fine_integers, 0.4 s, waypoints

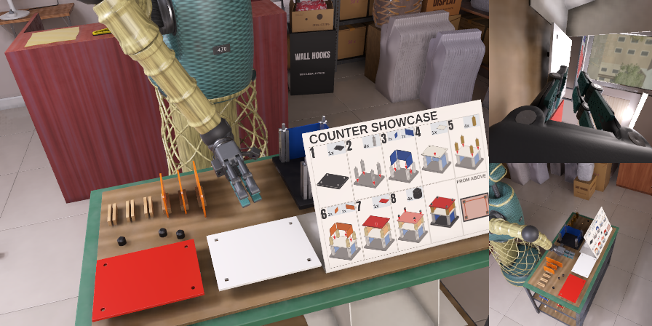R 748 -155 878, 97 -2 -25, 24 -19 95, 21. Camera 1474 -425 1491, -78 29 -56, 39 92 -8
74806,-15513,87813,15560,12604,11888,2100

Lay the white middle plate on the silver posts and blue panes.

75672,-16538,85613,14144,11987,10100,2028
